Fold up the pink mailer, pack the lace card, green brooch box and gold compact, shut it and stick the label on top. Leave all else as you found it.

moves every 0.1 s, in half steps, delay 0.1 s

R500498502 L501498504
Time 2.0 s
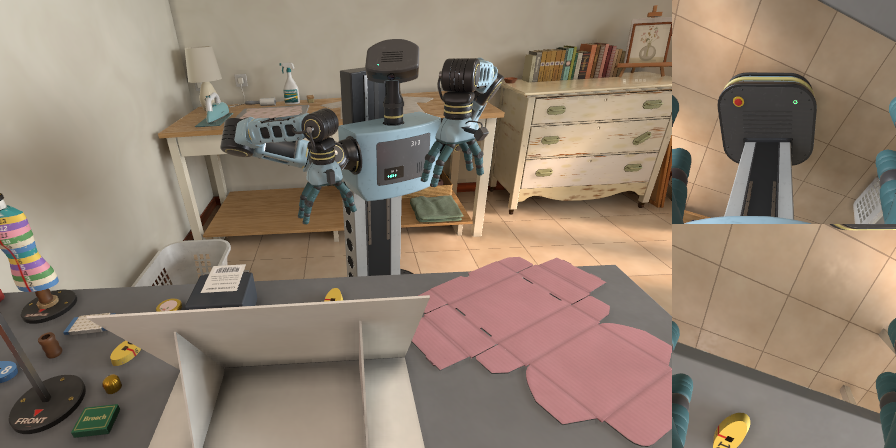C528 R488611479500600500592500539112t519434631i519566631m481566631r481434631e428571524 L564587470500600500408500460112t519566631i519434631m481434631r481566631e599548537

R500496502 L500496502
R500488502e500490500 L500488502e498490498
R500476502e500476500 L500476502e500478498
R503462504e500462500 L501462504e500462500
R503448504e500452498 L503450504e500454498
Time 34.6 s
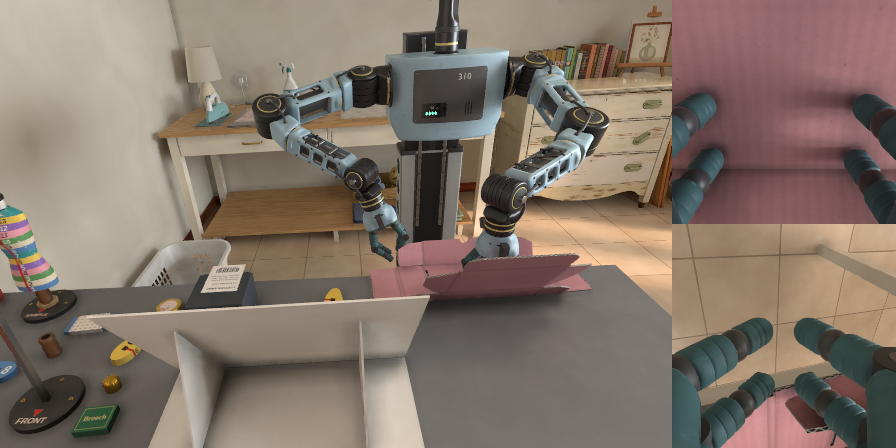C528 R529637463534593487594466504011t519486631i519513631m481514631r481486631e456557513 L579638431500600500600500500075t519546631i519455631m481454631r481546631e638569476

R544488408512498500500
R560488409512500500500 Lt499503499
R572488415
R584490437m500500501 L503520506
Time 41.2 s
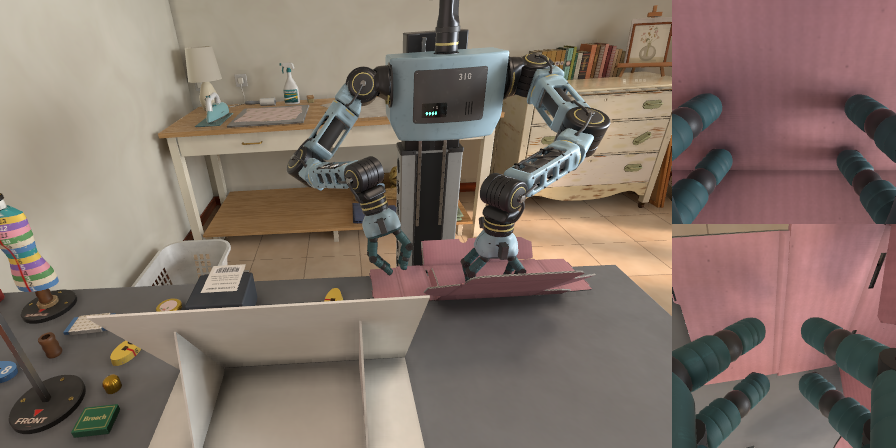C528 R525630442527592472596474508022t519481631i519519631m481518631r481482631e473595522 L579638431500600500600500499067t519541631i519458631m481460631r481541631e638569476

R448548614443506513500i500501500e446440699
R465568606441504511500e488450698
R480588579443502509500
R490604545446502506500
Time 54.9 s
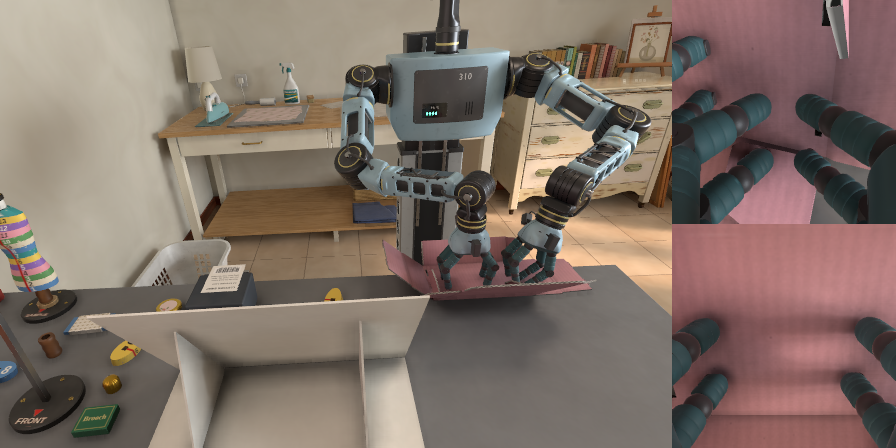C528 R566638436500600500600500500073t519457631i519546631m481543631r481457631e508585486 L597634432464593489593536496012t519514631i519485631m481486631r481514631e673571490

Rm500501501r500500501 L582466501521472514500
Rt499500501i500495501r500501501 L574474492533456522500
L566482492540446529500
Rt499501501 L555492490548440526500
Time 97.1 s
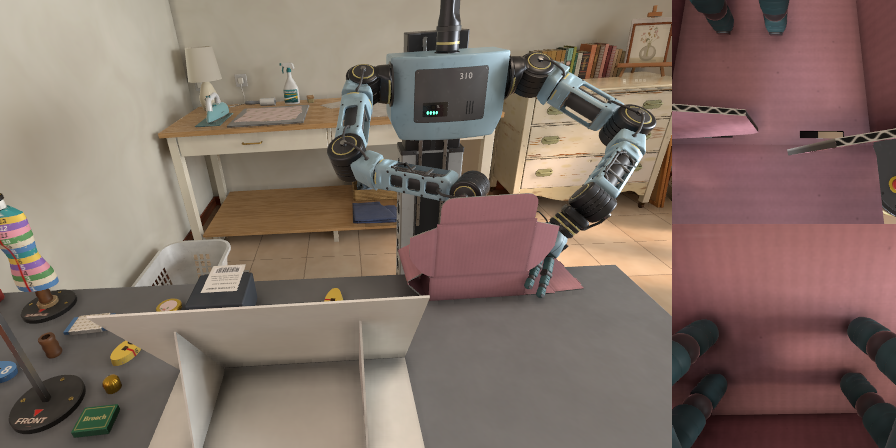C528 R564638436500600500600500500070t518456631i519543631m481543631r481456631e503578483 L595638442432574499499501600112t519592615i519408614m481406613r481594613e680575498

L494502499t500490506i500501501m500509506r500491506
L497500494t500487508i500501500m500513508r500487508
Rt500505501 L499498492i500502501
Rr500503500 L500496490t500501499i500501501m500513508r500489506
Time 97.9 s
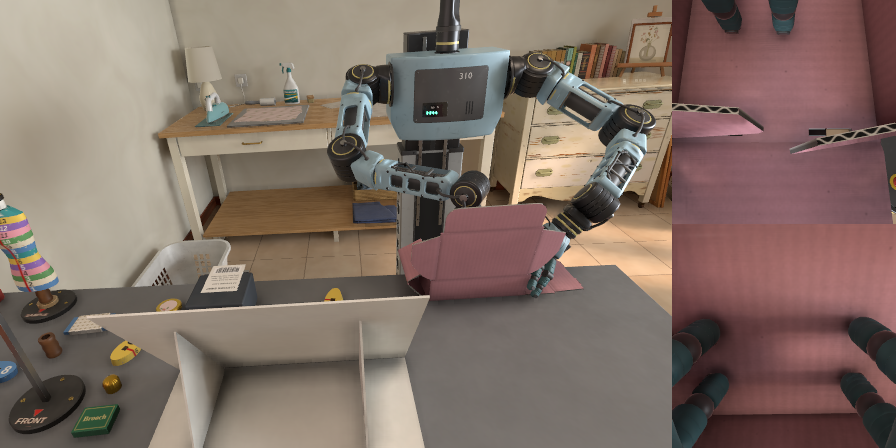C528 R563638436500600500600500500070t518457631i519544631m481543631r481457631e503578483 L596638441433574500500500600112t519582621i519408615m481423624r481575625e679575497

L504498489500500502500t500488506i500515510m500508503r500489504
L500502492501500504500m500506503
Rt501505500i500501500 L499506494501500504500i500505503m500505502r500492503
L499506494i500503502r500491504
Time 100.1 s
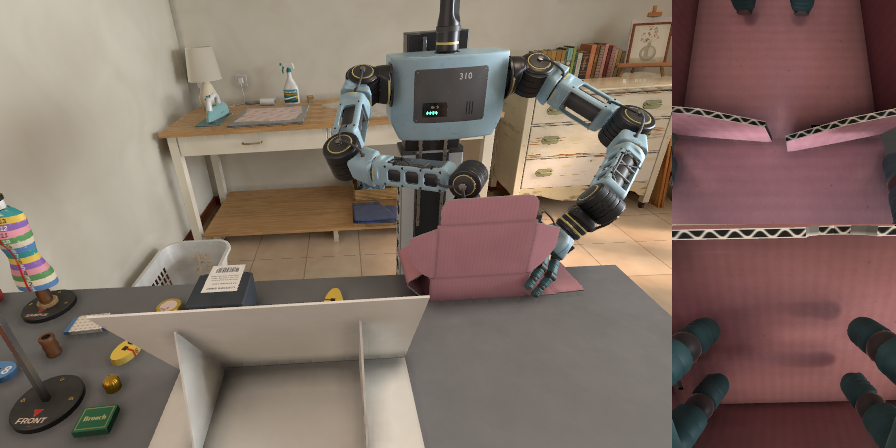C528 R563632438501600499600499500068t519458631i519542631m481542631r481458631e501576483 L597637439431572500500500600112t519572626i519418621m481427626r481569628e679575497

R446396506497496486500t500512500i500488500m500488500r500512500 Le499498496
R418418507491496473500t500512500i500488500m500488500r500512500
R394442510486496460500t500504499i500494499m500494499r500506499
R380466510487496450500t500512497i500481495m500481495r500519495
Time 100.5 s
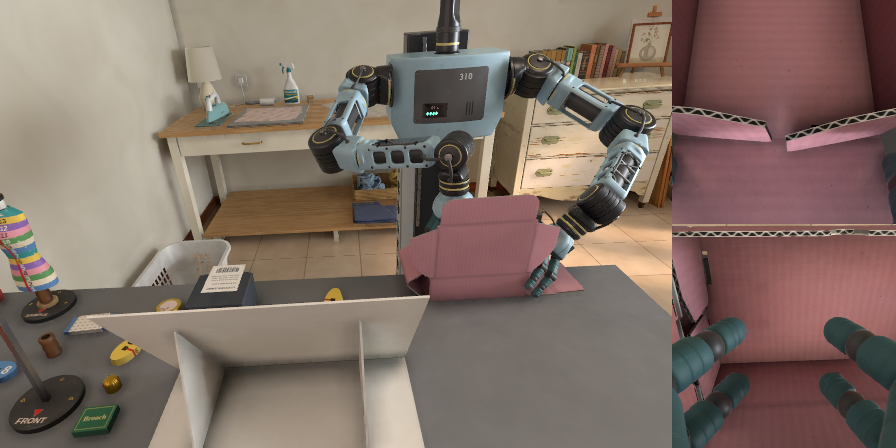C528 R555615438510599496599490502034t519476631i519526631m481526631r481474631e485571487 L597637439431572500500500600112t519572627i519418621m481427626r481569628e679574497

R376484509485496444500t500504499i500495499m500496499r500505499
R385502507489498439500t500512497i500483495m500484495r500516495 Lt500498501
R399516507490500437500t500497501i500504502m500504502r500495502 Li500502502
R414530506494502434500i500505502
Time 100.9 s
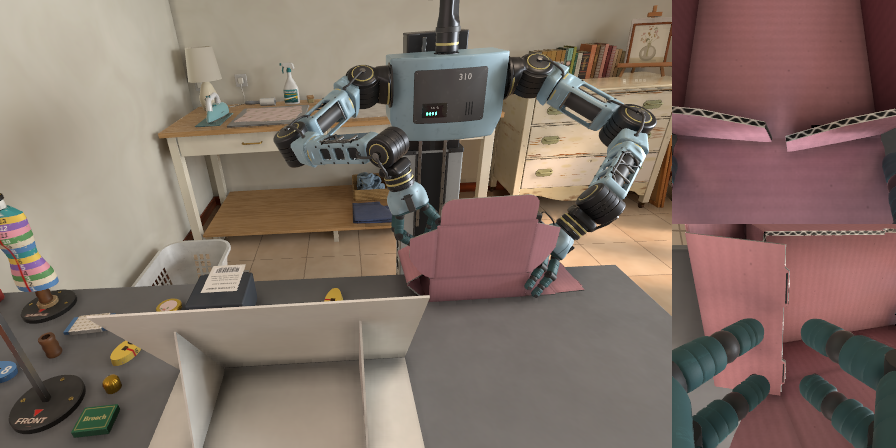C528 R537613439541591490591459506013t519484629i519514628m481514628r481486628e464572506 L597637439431572500500500600112t519572626i519418621m481427626r481569628e679574497

R423540504496502434500t500494502m500508503 Lm500506503r500490504
R431546503498502433500 Lt500502499i499500500m500502501r500497501
R440548503498502435500
R464550501500504443500
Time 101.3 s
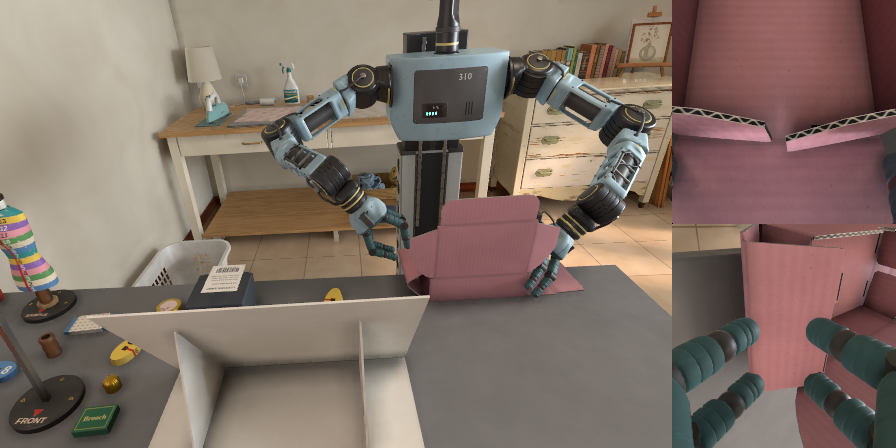C528 R526617440568573489574433506025t519479631i519520631m481520631r481479631e459573516 L597637439431572500500500600112t519573626i519417621m481427626r481569628e679574497

R491548498499504453500 Lm500502501
R528546495498502470500 Lt500498501m500501501
R552540494499500486500e528532485
R560522495501500514500
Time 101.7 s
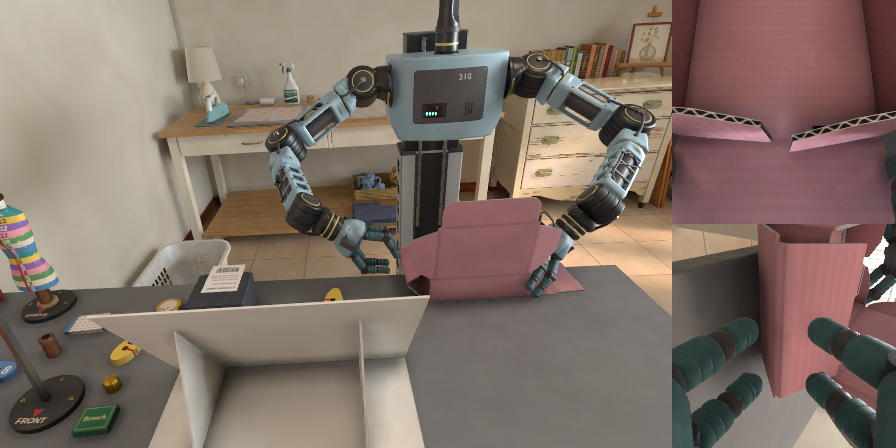C528 R524626439586550488551414505026t519479631i519521631m481521631r481479631e463581519 L596637439431572500500500600112t519576625i519416620m481426626r481571627e679574497

R558500497501500538500 Li500501501
R553486500499500557500 Lm500503501
R547480501498500565500
R545482502498500567500
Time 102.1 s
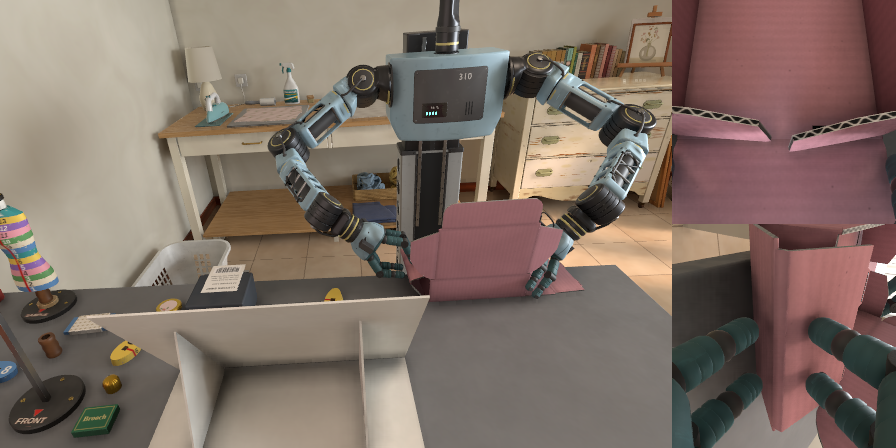C528 R532627439577563489563423505026t519479631i519521631m481521631r481479631e463579515 L596637439431572500500500600112t519576625i519415620m481426626r481571627e679574497

R545484500498500567500
R545488500498500567500
R542492498498502565500
R530494498497502549500r500501500
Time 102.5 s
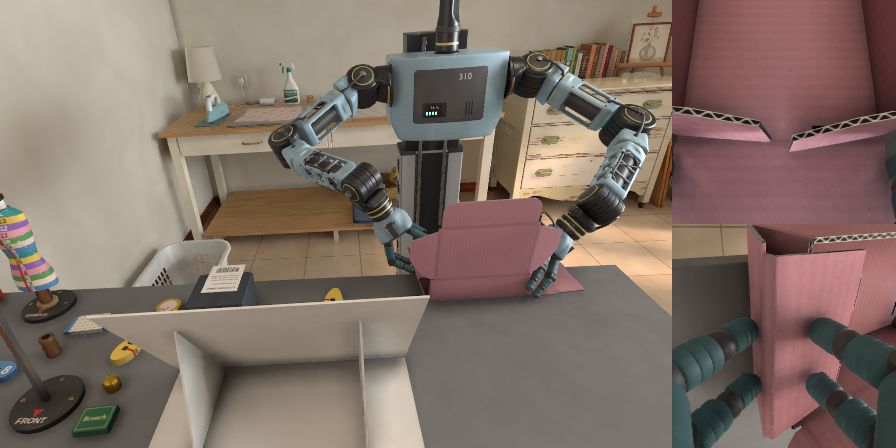C528 R540625439545588489589455506027t519479631i519522631m481521631r481478631e468575503 L596637439431572500500500600112t519575625i519415620m481426625r481571627e679574497

hold
Lt500499501i500504503m500502502
Li500507504
Rt499500500 Lm500502501
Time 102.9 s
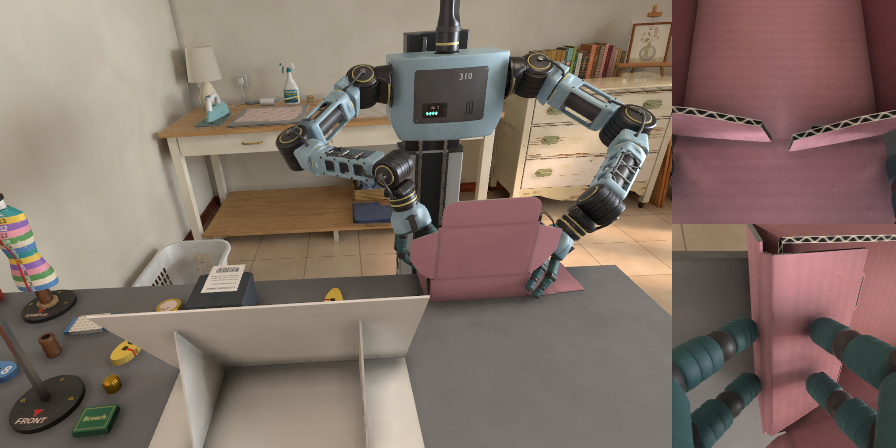C528 R542625439530594487595470506027t519478631i519522631m481521631r481478631e471574500 L596637439431572500500500600112t519576625i519416621m481425625r481571627e679574497

Rr500502500
Li500504503m500503501
hold
R502500502t501500500
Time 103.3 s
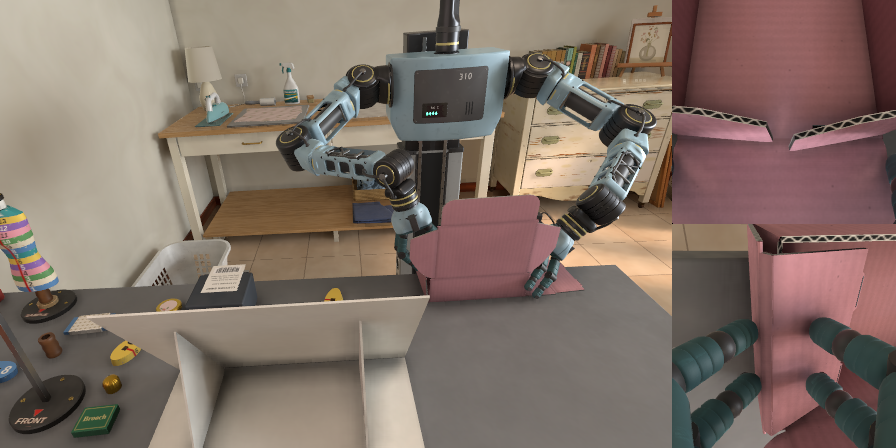C528 R542625439530595487595471506027t518478631i519522631m481521631r481478631e471574499 L597637439431572500500500600112t519576625i519418622m481426625r481571627e679574497

Li500505503
hold
hold
Lt500483506i500505504
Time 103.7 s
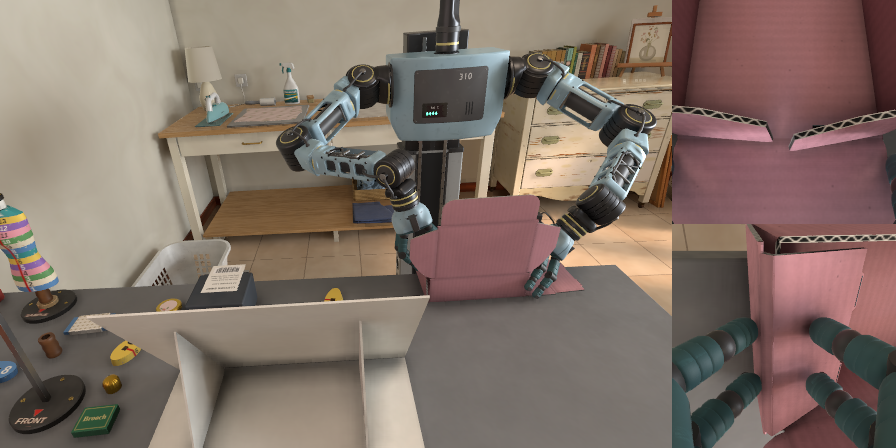C528 R543625439530595487595471506027t519478631i519522631m481521631r481478631e471574499 L597637439431572500499500600112t519576625i519418622m481426626r481571627e679574497

Ri500499500r500502499 Lt500478507i500510506
Lt500481506
Lt500486504i501513507m499506503r499495502
Rt499501500 L500504498500500500500t500489504i501512507m499507504r499496502
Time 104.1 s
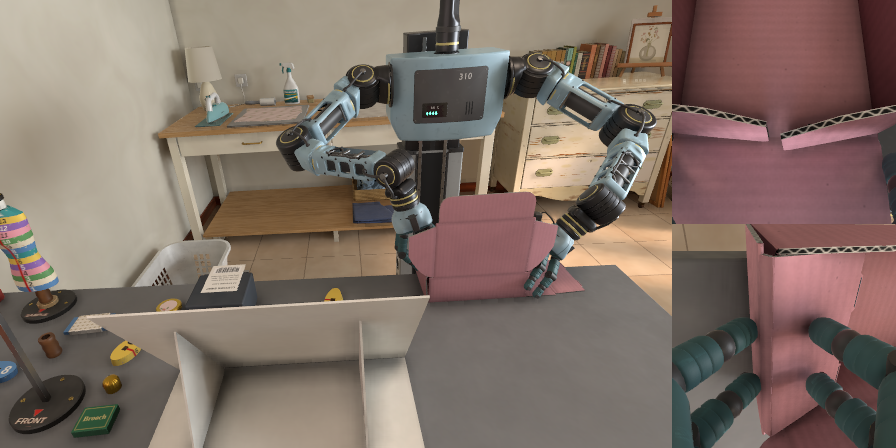C528 R543625439530595487595471506027t519478631i519521631m481521631r481478631e471575499 L597637439431572500500500600112t519568628i519419623m481424625r481569628e679574497

Rr500503499 Li502512507m499507504r499496502
Li502511506m499507503r499497501
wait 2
R500504500500502502500
R500510500501502504500
R500514500501502508500
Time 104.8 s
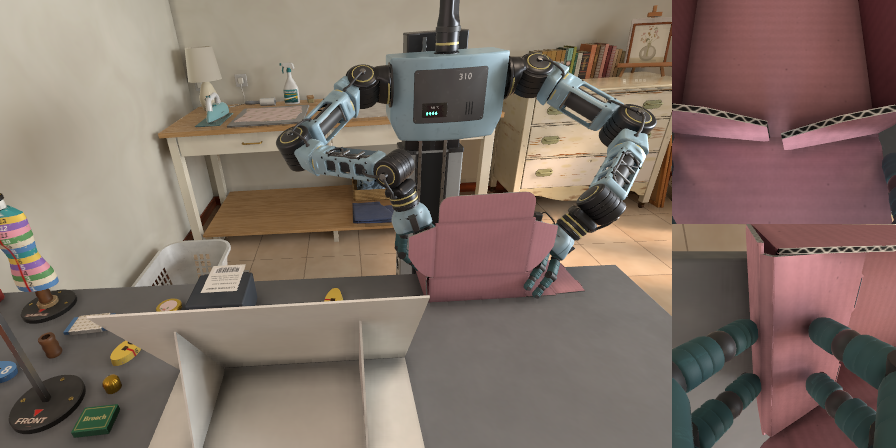C528 R542625439530595487596471506027t518478631i519521631m481521631r481478631e471575499 L597637439431572500500500600112t519569628i519419623m481425625r481569628e679574497

R500518500500502510500t501501500r500503500
R500526500499502518500t501500500
R500534500499504525500
R502542502500504533500r500501500
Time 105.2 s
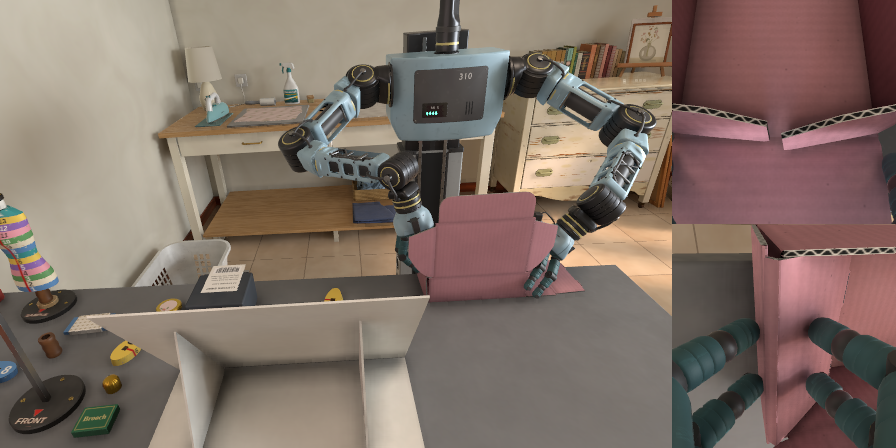C528 R542627439524596487597476504026t519479631i519521631m481521631r481480631e473575498 L597637439431572500500500600112t519569628i519419623m481425625r481569628e679575497

R505544503501506536500
R502534502499504529500r500498500
Ri500498500
hold
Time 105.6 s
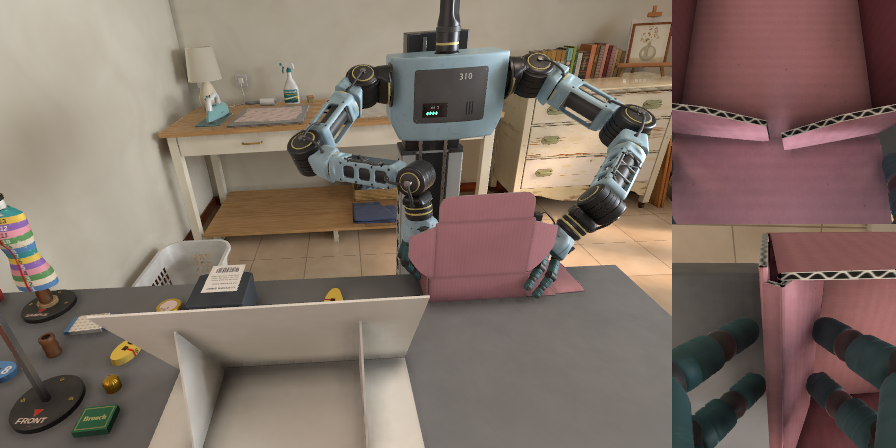C528 R543634439507599487600493502028t519479631i519523631m481521631r481481631e479577494 L597637439430572500500500600112t519569628i519419623m481425625r481569628e679575497

hold
Ri500497500
hold
Rt500505500i500499500m500495500r500504500
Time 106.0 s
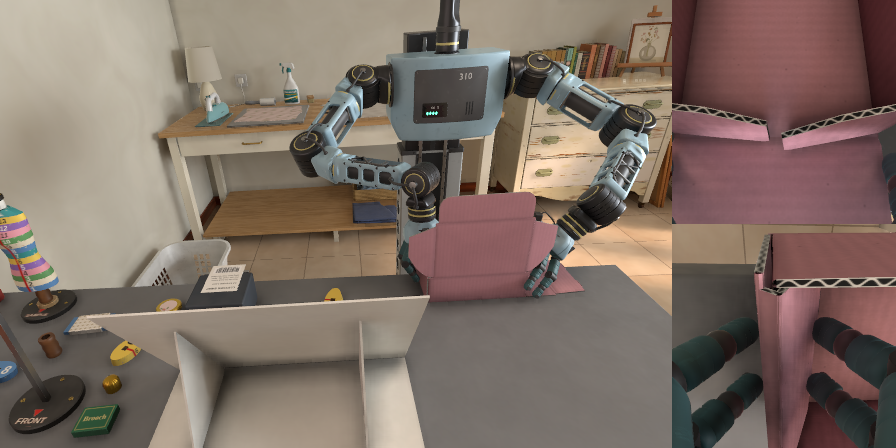C528 R543635439504599486600496501027t519479631i519523631m481521631r481479631e480577493 L597637439431572500500500600112t519569628i519419623m481425625r481569628e679575497

R498502500
R496502501t500505500m500498500r500504500
R494502501500500498500t500505500m500501500r500504501
R494500501499500496500t500505500r500504501
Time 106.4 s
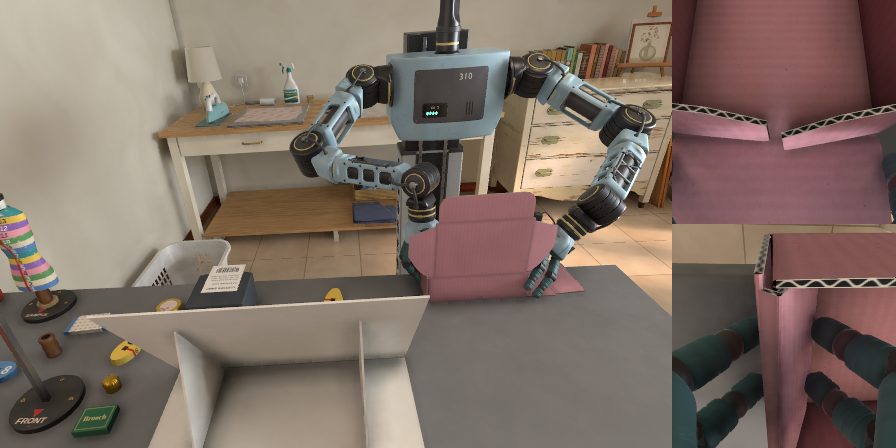C528 R542635439504599486600496502022t519484631i519522631m481520631r481483631e480577493 L597637439431572500500500600112t519569628i519419623m481425625r481569628e679575497

R494500501501500494500t500505500r500504500
R496498501t500499500r500506500
Rr500506500
Rt500501499r500501499
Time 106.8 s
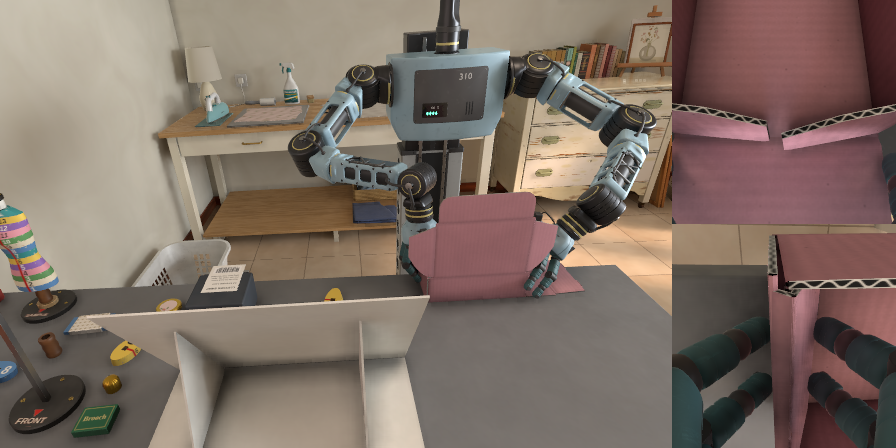C528 R542635439507599486600493502021t519486631i519524632m481522631r481487632e479577494 L597637439431572500500500600112t519569628i519419623m481425625r481569628e679574497

Rt500512496i500483495m500484495r500515493
Rt500521490i500469486m500470486r500528483
Rt500526486i500460478m500461478r500536475
Rt500521487i500472483m500470482r500532477
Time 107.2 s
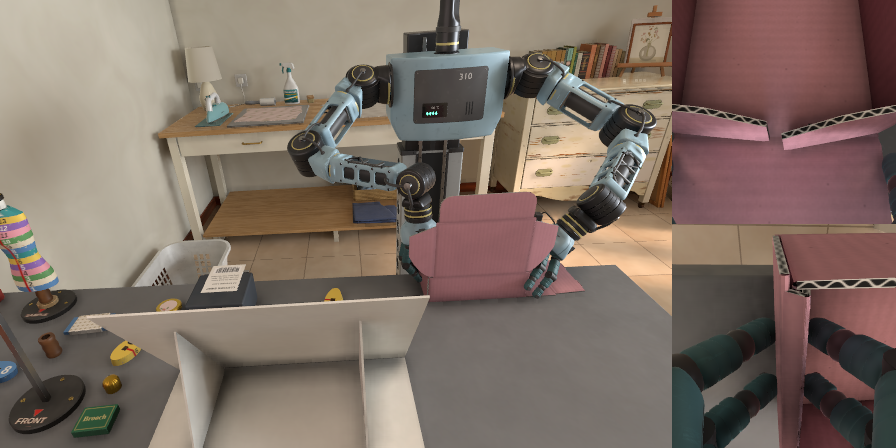C528 R541635439507599487600493501003t519493629i519513629m481513629r481493629e478577494 L597637439431572500500500600112t519569628i519419623m481425625r481569628e679574497

Ri500474484m500472483r500530479
Rt500517491i500477487m500475486r500526483
R504500501t500513494i500482491m500480490r500521488
R504502501t500511495i500486493m500484492r500518490
R504506501t500509496i500489495m500487494r500515492
R504508501t500508496i500491496m500489495r500513493
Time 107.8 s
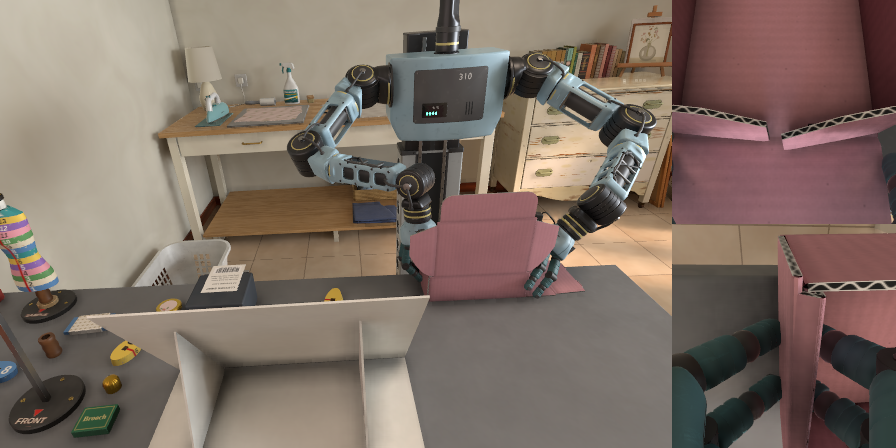C528 R541635439507599487600494501003t519493629i519513629m481513629r481493629e478577494 L597637439430572500500500600112t519569628i519419623m481425625r481569628e679574497

R504510501t500507497i500492497m500490496r500512494
R504512501i500493497m500491496r500511495
Rt500506498i500494498m500492497r500510496
hold
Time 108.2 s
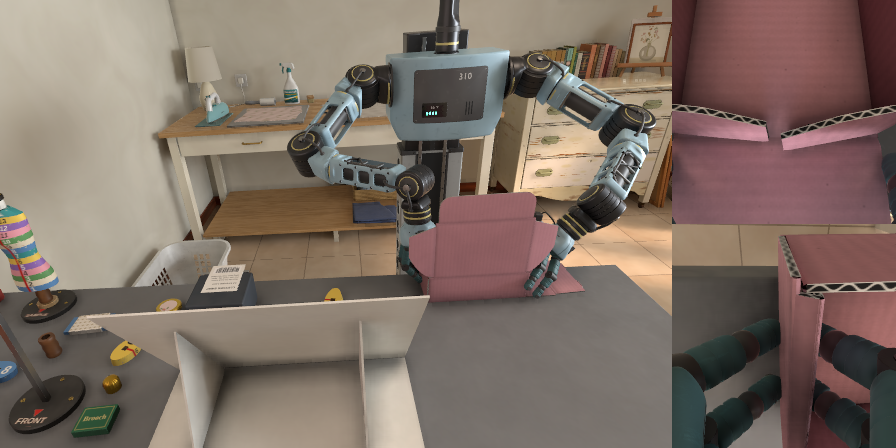C528 R541636439507599486600493501004t519493629i519513629m481513629r481493629e478577495 L597637439431572500500500600112t519568628i519419623m481425625r481568628e679574497

Rt500505498i500494498m500492497
Ri500495498m500493497r500509496
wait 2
R504514501t500509496i500488495m500486494r500515492
R506516501t500511495i500485494m500483493r500518491
R506520501
R506522501i500483492m500482492r500518490
hold
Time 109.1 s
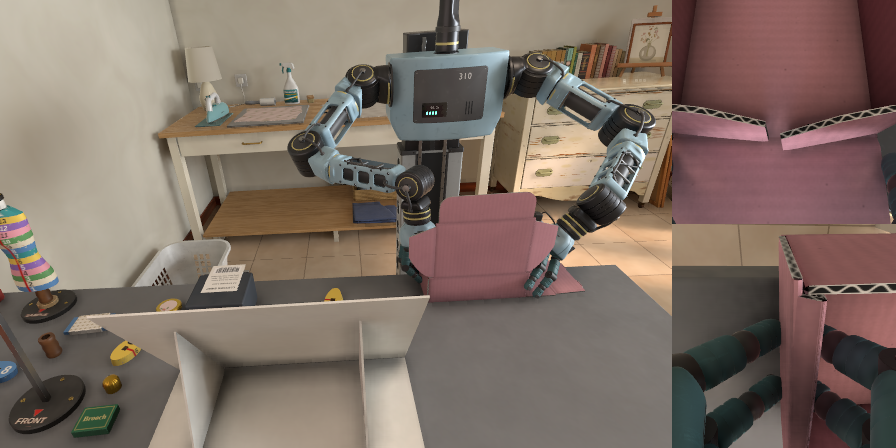C528 R541636439507599486600493501003t519493628i519513628m481513629r481493628e479577495 L597637439431572500500500600112t519568628i519418623m481425625r481568628e679575497

R504522501
hold
R504522501
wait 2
Rt500508497i500487495m500487494r500514493
R506520501t500506498i500490496m500490496r500511495
Rt500505498i500493497m500492497r500509496
Rt500504499i500494498m500493498r500508497
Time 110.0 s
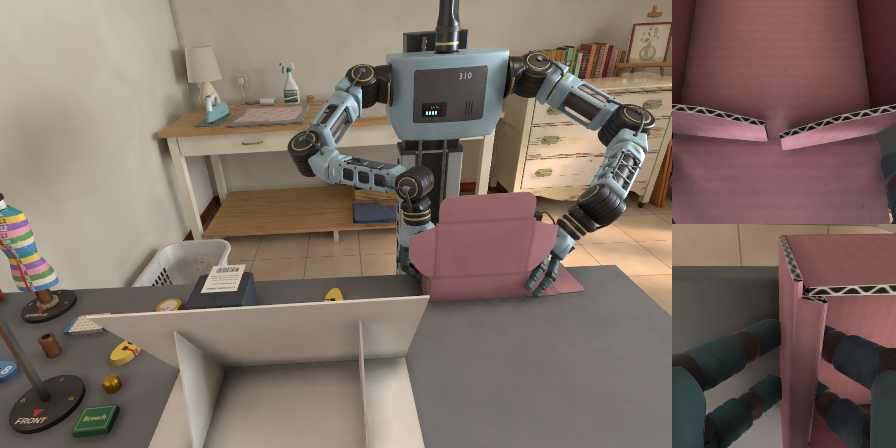C528 R541636439507599486600493501004t519493628i519513628m481513628r481493628e479578495 L597637439431572500500500600112t519568628i519418623m481425625r481568628e679575497

Ri500496499m500495499r500507498
Rt500503499r500506498
Ri500497499m500496499
Rt500503499r500506498
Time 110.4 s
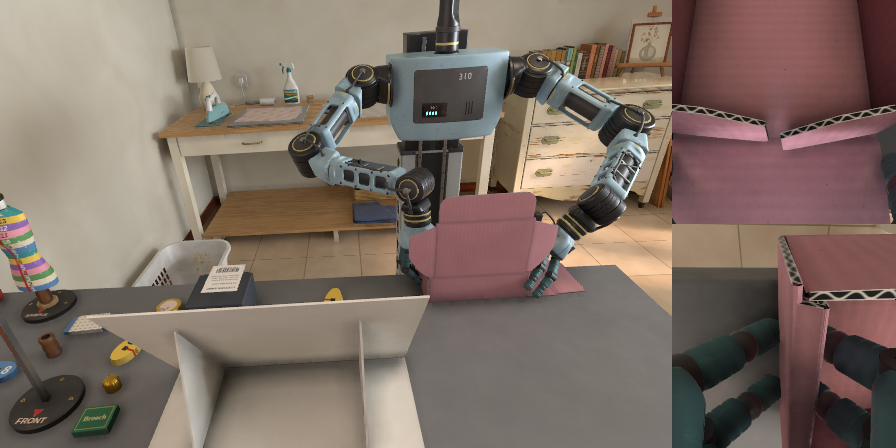C528 R541638438507599486600493501005t519492629i519513628m481513629r481492629e479578495 L597637439431572500500500600112t519568628i519418623m481425625r481568628e679575497

Rm500497499
Ri500498499
R502506502t500509496i500489496m500488495r500515493
R502500502t500517491i500477488m500476487r500526484
R502498502t500520488i500472483m500471482r500531479
R500496502i500472483m500471482
hold
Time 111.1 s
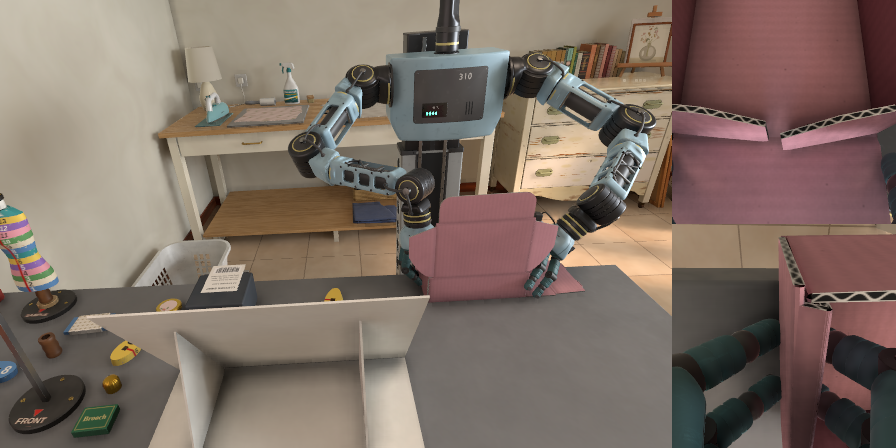C528 R541638438507599486600493501003t519493628i519512628m481512629r481493628e479578495 L597637439431572500500500600112t519568628i519418623m481425625r481568628e679575497

hold
R500498502t499519489
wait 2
R502498502t500514493i500479489m500478488r500523486
R505498503t500509496i500485494m500484493r500517491
Rt500506498i500490496m500489495r500513494
Rt500505499i500493498m500492497r500510496
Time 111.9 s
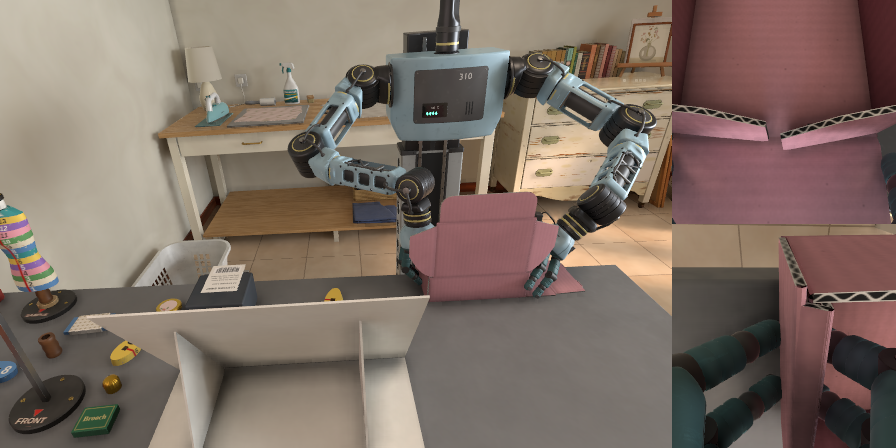C528 R541637439507599486600493501005t519492629i519513629m481513629r481492629e479578495 L597637439431572500500500600112t519568628i519418623m481425625r481568628e679574497

R504500501t500504499i500495498m500494497r500508496
Rt500503499i500497499m500496498r500506497
Rt500502499i500498499m500497499r500506497
Ri500499500m500498499r500505498
Rm500499500
Rt500502500i499500500r500504499
Lt500505499
Rm500499500 Lt500504500
Rt500502499 Lt500503501
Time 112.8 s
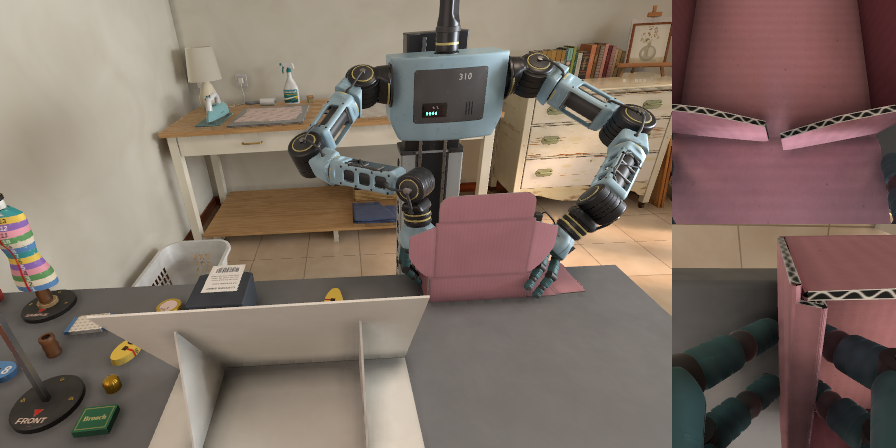C528 R541637439507599487600493501007t519491630i519514629m481514629r481491630e479578495 L597637439431572500500500600112t519569628i519419623m481425625r481568628e679574497

Rr500504498 Lt500501501i500509505r500495502
Rm500499500 Lt500498502r500494502
Ri499500500 Lt500495502
hold
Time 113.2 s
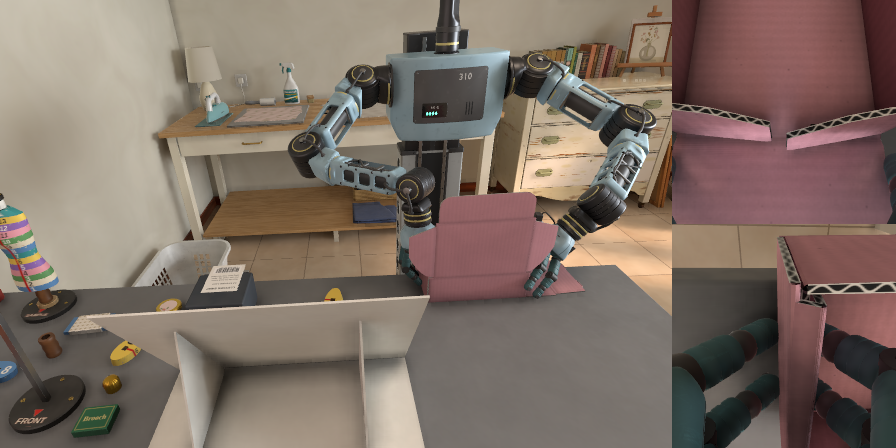C528 R541637439507599487600493501007t519491630i519515629m481514630r481491630e479578495 L597637439431572499500501600112t519575627i519420624m481427626r481570628e679574497

hold
hold
hold
R502504502499500506500t500504498i500495498m500495497r500508496
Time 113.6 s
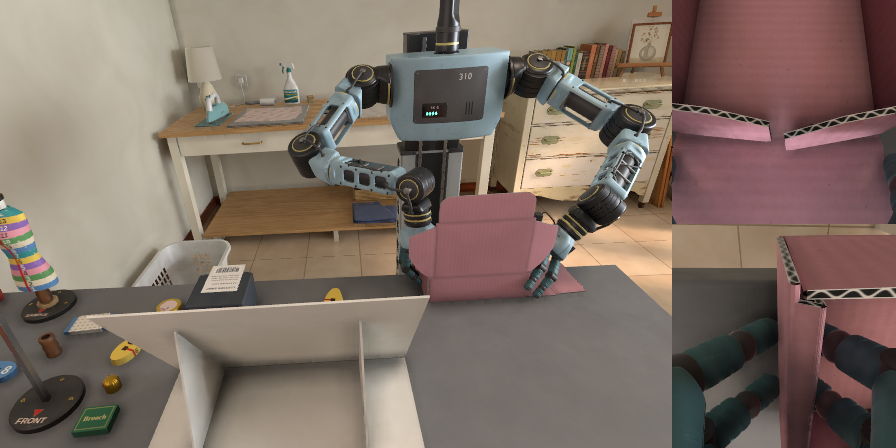C528 R541637439507599487600493501008t519491630i519515629m481514630r481491630e479578495 L597637439431572499500501600112t518573628i519420624m481426626r481569628e679574497

R505506503499502514500t500507497i500492497m500492496r500512495
R507508503500502522500m500492496
R507508503499504529500t500507497i500492497m500492497r500512495
R509508502501504528500
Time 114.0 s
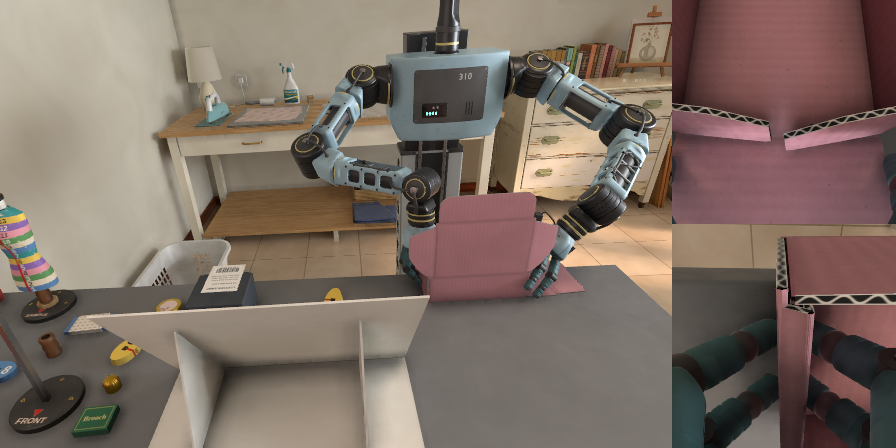C528 R541638439499599486600501501005t519492629i519513629m481513628r481492629e481578493 L597637439431572499500501600112t518572628i519420624m481426626r481569628e679574497

R507510503501504526500i499493498
R506508501499502518500i499494498
hold
Ri499495499m499494499
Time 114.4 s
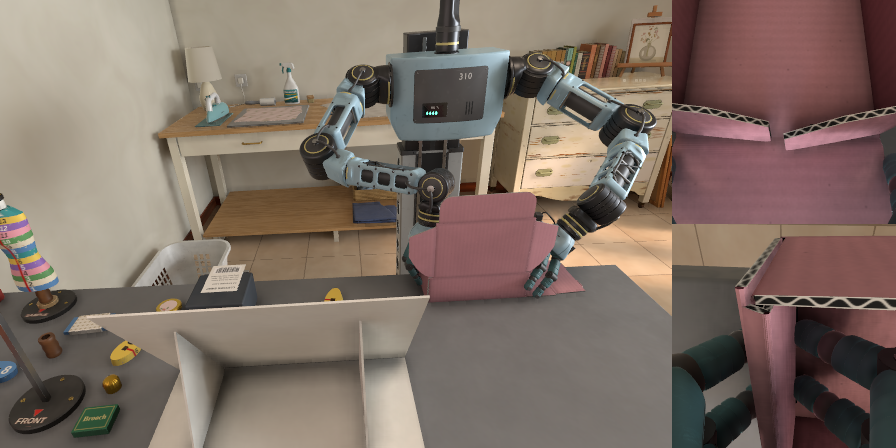C528 R542638439486598486599514499004t519491630i519512628m481512628r481491630e486578490 L597637439431572499500501600112t518572628i519420624m481426626r481569628e679574497

R502508502500500502500
hold
Rt500508497i499496499m499495498r499514493
hold
R502504502
R502502502
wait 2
